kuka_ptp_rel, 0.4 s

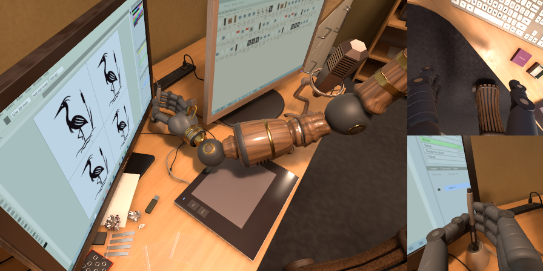R joints 11 11 59 -99 -59 -147, 595 -545 116, 51 -85 12, -85 -52 -10, 6, tips 0 -19 145, 23 4 145, 0 5 146, -23 6 146. L joints 49 0 57 0 -106 90, 699 237 189, 0 0 -100, 0 -100 0, 126, tips 0 76 145, 23 -74 147, 0 -74 147, -23 -74 147. Torso joints 797. Camera 607 65 582, -17 -68 -71, -98 18 7

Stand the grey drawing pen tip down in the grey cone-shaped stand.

R: PTP_REL {A1 1.93, A2 -0.36, A3 -5.21, A4 -2.48, A5 -0.51, A6 3.82}
R: GRIP(0.0)
